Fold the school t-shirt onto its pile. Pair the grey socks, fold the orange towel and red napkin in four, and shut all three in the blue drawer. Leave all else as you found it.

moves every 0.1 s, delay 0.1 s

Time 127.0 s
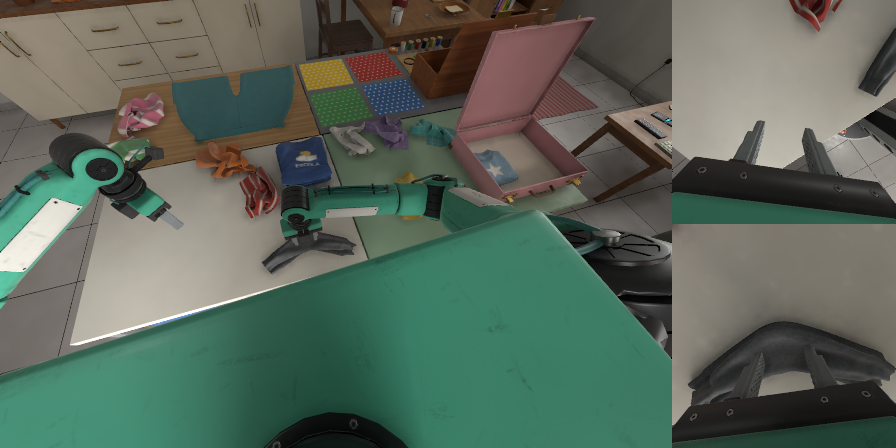C562 R474671323500600500595500530052e567620329 L393628318500600500584500446049e349592238 E482562

R501502499
R501502500
R501502500
R501502500
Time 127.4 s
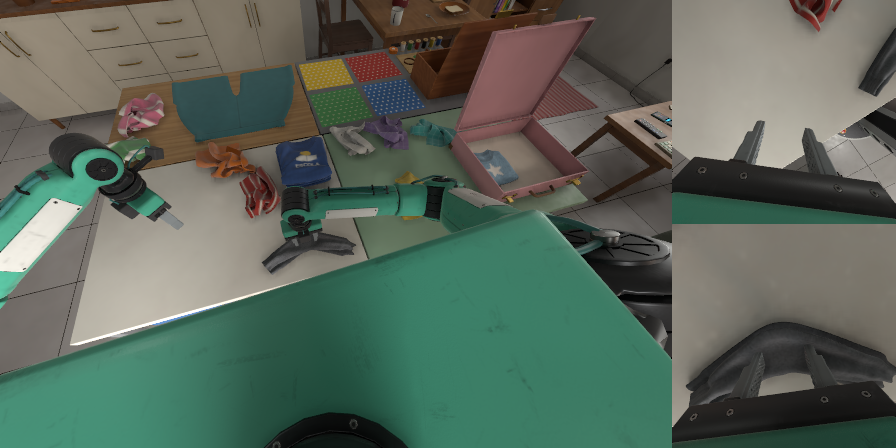C562 R474672323500600500595500530052e567620329 L393628318500600500584500446049e349592238 E482562

R501502499
R501502499500500500492
hold
R501501500
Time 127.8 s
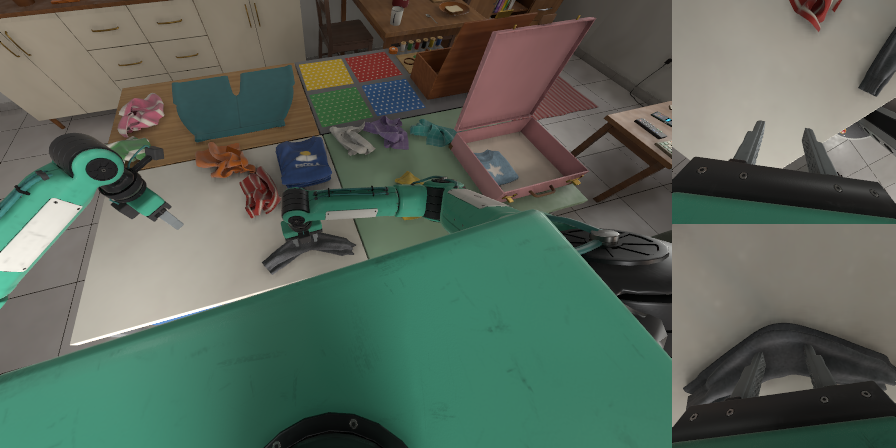C562 R474674322500600500595500530044e567621329 L393628318500600500584500446049e349592238 E482562

R501502500
R501503499500500500496
hold
hold
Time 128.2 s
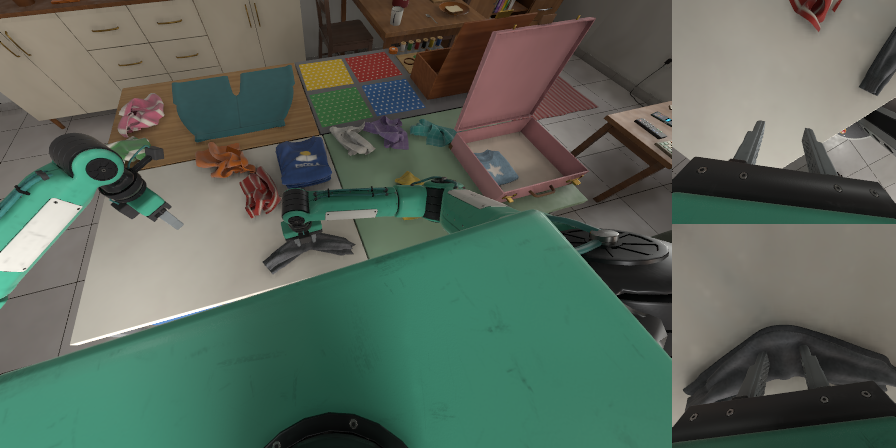C562 R474674323500600500595500530040e567621329 L393628318500600500584500446049e349592238 E482562

hold
R502502500500500500493
hold
R502501499500500500495
hold
